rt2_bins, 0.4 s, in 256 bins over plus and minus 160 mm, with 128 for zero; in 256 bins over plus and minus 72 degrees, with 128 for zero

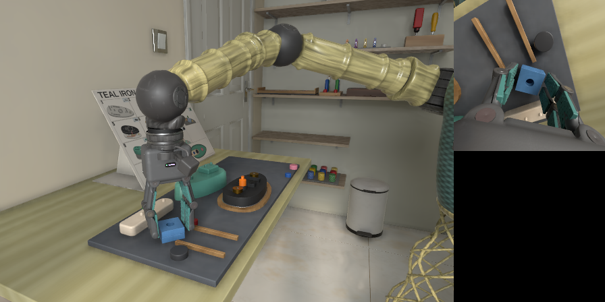R 881 83 43, 0 0 -100, 95 31 0, 53. Camera 830 582 306, -11 -96 -25, -99 12 0

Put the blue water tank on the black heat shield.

0 128 128 128 128 128 128 175
